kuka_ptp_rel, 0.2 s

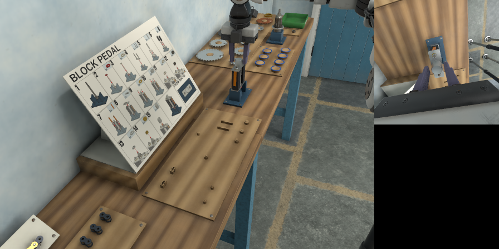R joints 85 100 -90 94 99 -89 98, 668 -327 150, 0 0 -100, -100 -2 0, 36. Torso joints 688. Camera 354 624 643, 39 -69 -61, -89 -45 -7

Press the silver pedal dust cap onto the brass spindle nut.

PTP_REL {A1 -0.08, A2 0.22, A3 0.31, A4 -0.24, A5 0.27, A6 -0.34, A7 -0.11}
